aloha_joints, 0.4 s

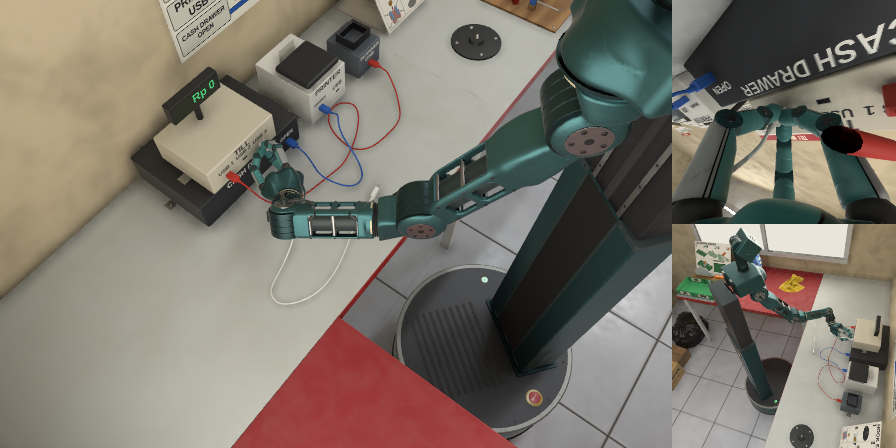R joints 19 28 56 -56 -81 52, 517 -374 910, 21 -98 -3, 52 9 85, 0, tips 0 -12 151, 1 1 148, -10 6 151. Torso joints 689. Base. Camera 514 425 1918, -9 -49 -87, -97 24 -3
[0.327, 0.492, 0.969, -0.973, -1.409, 0.904, 0.00, 0.000, -0.012, 0.151, 0.001, 0.001, 0.148, -0.010, 0.006, 0.151, 0.689, 0.000, 0.000, 0.000]

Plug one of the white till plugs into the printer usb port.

[0.346, 0.526, 0.910, -0.977, -1.381, 0.918, 0.07, 0.000, 0.007, 0.140, -0.017, -0.009, 0.134, 0.014, -0.008, 0.134, 0.689, 0.000, 0.000, 0.000]
